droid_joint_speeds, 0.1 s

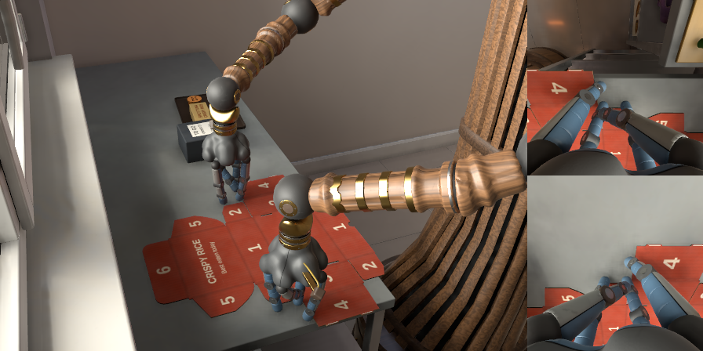R joints 42 53 -94 83 54 -82 -91, 690 -191 818, 0 0 -100, -71 71 0, 0, tips 0 26 163, 32 6 189, -1 33 190, -32 3 190. L joints 45 66 -109 82 67 -70 -90, 694 261 819, 0 0 -100, 71 71 0, 0, tips 0 -28 159, 32 -5 190, -1 -35 190, -32 -2 190. Torso joints 477. Base. Camera 1027 976 1675, -29 -78 -56, -94 35 0

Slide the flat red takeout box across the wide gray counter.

[0.01, -0.02, -0.02, 0.07, -0.03, -0.02, 0.06, 1.00, 0.000, 0.021, -0.016, 0.000, 0.000, 0.000, 0.000, 0.000, 0.000, 0.000, 0.000, 0.000, 0.00, -0.01, 0.00, 0.04, -0.02, -0.01, 0.05, 1.00, 0.000, 0.012, 0.002, 0.000, 0.000, 0.000, 0.000, 0.024, -0.006, -0.017, -0.007, -0.003, 0.001, 0.000, 0.000, 0.00]
